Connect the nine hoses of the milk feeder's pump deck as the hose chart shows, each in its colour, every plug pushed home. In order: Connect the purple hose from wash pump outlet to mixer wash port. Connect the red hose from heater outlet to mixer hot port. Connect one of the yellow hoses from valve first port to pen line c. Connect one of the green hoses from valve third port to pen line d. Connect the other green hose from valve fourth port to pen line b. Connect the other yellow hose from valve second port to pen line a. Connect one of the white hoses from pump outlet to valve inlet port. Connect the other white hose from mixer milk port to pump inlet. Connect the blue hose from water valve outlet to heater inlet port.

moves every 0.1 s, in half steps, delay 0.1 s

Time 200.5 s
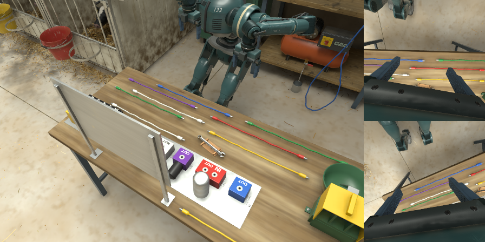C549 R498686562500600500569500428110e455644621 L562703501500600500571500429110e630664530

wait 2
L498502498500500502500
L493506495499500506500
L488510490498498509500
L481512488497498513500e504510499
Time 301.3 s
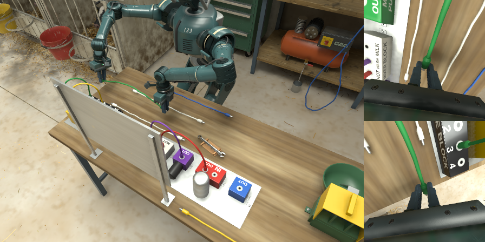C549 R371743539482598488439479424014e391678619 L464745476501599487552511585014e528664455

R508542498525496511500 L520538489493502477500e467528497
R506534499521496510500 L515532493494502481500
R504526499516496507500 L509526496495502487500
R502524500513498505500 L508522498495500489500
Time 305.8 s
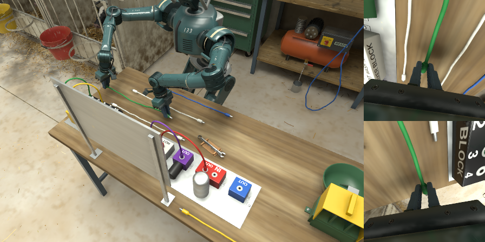C549 R372747539478597497441484421014e391679614 L463748478506599486553509584014e524671454

R488448503468508484500 L472444512511498530500
R484452503466508487500 L468448515511498530500e539486500
R483454506466510487500 L465450516511496530500e533492499
R483456506468510484500 L461452517511496530500e526500498
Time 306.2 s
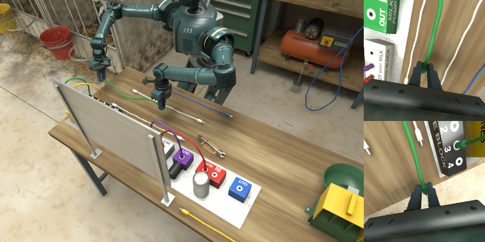C549 R370737540486596476435473429014e391679624 L457737480486599492550514586014e531670454

R482460504470510484500 L459458517510496528500e518502498
R480464504470514484500 L457460520511496530500e513498501
R481466506470514484500 L456464522511494530500
R481468506470514484500 L454466522511494530500
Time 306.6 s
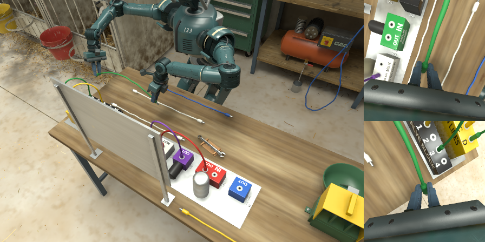C549 R365728541495588453424466445014e392681637 L447727485461592499542518589014e536669454

R480472504472516484500 L451468521512494528500
R482474504472516484500 L452472523512494528500
R482476504472516484500 L450474523512494528500
R483478506474518483500 L450476523514494528500
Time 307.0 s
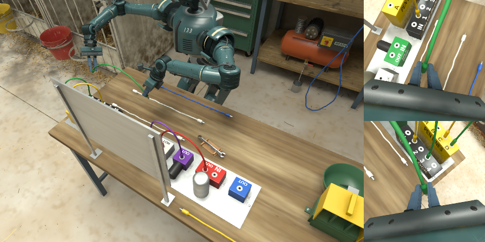C549 R362722542498578437415466460014e393684643 L437721489444583504535519592014e535670454

R482482504473518481500 L452478523514492528500
R486484501475518481500 L452480523514492528500
R486486501475520481500 L452484525514492528500e478510501
R490488500475520481500e509506521 L452486525514492528500
